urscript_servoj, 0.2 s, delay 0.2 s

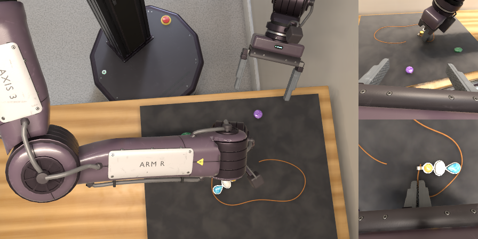R joints 60 29 -87 82 -60 -36 -47, 530 -111 27, 29 -1 -96, -1 -100 0, 2. L joints -13 22 -10 110 -47 -20 -163, 446 52 104, 50 -70 -52, -81 -58 0, 110. Torso joints 829. Base. Camera 433 -218 840, -9 10 -99, 67 74 2
servoj([1.0553, 0.5149, -1.5207, 1.4303, -1.0557, -0.6222, -0.8278]) # right
rq_move(250) # right
servoj([-0.2242, 0.3826, -0.1688, 1.9258, -0.8128, -0.3546, -2.8370]) # left
rq_move(0) # left
set_torso([0.829])
set_base([0.000, 0.000, 0.0000])

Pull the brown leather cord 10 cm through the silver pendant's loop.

servoj([1.0805, 0.4332, -1.4844, 1.2548, -1.1478, -0.5115, -0.8434]) # right
rq_move(241) # right
